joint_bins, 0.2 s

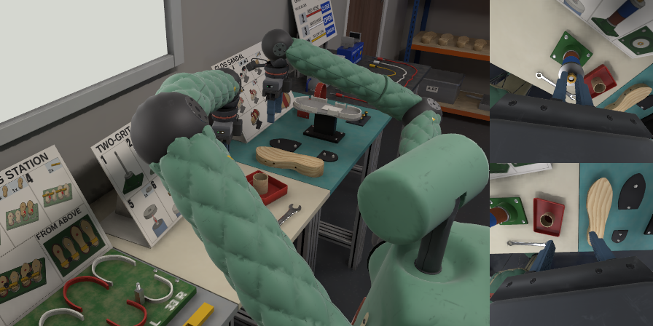R joints 32 96 -2 114 107 -115 26, 497 -625 1077, 0 0 -100, 0 -100 0, 66. L joints 134 -12 -108 83 -42 74 92, 565 -389 1034, 0 0 -100, 20 -98 0, 16. Torso joints 455. Camera 144 668 1681, 28 -82 -50, -94 -33 1

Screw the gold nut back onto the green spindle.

129 128 127 128 128 128 128 153 117 131 140 129 112 137 57 22 128
